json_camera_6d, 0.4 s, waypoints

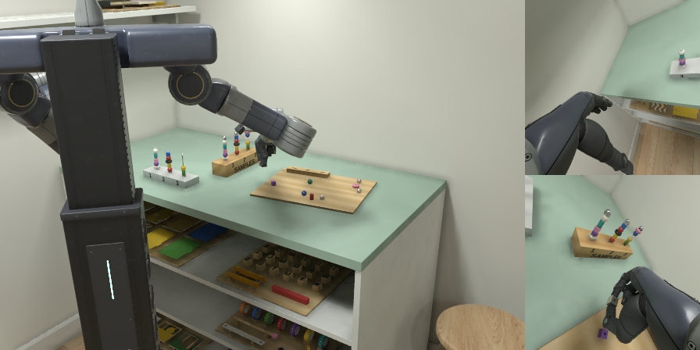R -1 -32 1792, 2 92 39, -19 -38 91, 3, tips 18 33 106, 19 59 108, 6 44 65, -10 42 57, -22 41 52. L -630 -125 1661, 2 93 36, 17 35 -92, 96, tips 15 12 123, 21 -106 124, 4 -106 125, -13 -107 122, -28 -104 102. Base. Camera 683, -2 -93 -36
{"right": {"position": [-0.001, -0.032, 1.792], "rotation": [-0.982, 0.096, -0.165, -0.189, -0.380, 0.905], "gripper": 0.003, "thumb": [0.018, 0.033, 0.106], "index": [0.019, 0.059, 0.108], "middle": [0.006, 0.044, 0.065], "ring": [-0.010, 0.042, 0.057], "little": [-0.022, 0.041, 0.052]}, "left": {"position": [-0.630, -0.125, 1.661], "rotation": [0.986, -0.079, 0.149, 0.167, 0.348, -0.922], "gripper": 0.096, "thumb": [0.015, 0.012, 0.123], "index": [0.021, -0.106, 0.124], "middle": [0.004, -0.106, 0.125], "ring": [-0.013, -0.107, 0.122], "little": [-0.028, -0.104, 0.102]}, "base": [0.000, 0.000, 0.000]}

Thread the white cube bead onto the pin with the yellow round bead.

{"right": {"position": [-0.092, -0.055, 1.793], "rotation": [-0.985, 0.083, -0.154, -0.174, -0.383, 0.907], "gripper": 0.000, "thumb": [0.018, 0.036, 0.104], "index": [0.019, 0.055, 0.106], "middle": [0.006, 0.044, 0.065], "ring": [-0.011, 0.042, 0.057], "little": [-0.021, 0.041, 0.052]}, "left": {"position": [-0.630, -0.125, 1.661], "rotation": [0.986, -0.080, 0.148, 0.167, 0.349, -0.922], "gripper": 0.096, "thumb": [0.015, 0.012, 0.123], "index": [0.021, -0.106, 0.124], "middle": [0.004, -0.106, 0.125], "ring": [-0.013, -0.107, 0.122], "little": [-0.028, -0.104, 0.102]}, "base": [0.000, 0.000, 0.000]}
